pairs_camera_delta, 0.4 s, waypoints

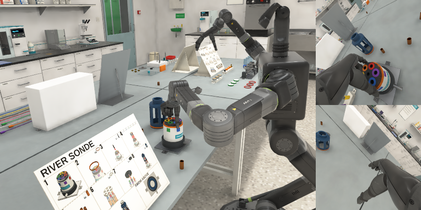R 307 -355 1636, 3 94 34, -96 -7 28, 96, tips 15 -12 123, 21 106 124, 4 106 125, -13 107 122, -28 104 102. L 73 78 1237, 3 94 35, 32 32 -89, 66, tips 15 9 124, 15 -100 125, 6 -45 63, -10 -42 56, -22 -42 51. Base. Camera 626, -3 -94 -34

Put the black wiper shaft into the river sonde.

R: position x=+0 y=+0 z=+0 rotation rx=+0.1 ry=+0.0 rz=+0.0 | L: position x=+0 y=+0 z=+0 grip=+4 thumb thumb_x=+0 thumb_y=+3 thumb_z=-1 index index_x=+0 index_y=-5 index_z=-2 middle middle_x=+0 middle_y=+2 middle_z=+7 ring ring_x=+0 ring_y=+1 ring_z=+6 little little_x=+1 little_y=+2 little_z=+5 | base forward=+0 left=+0 turn_left=+0.0
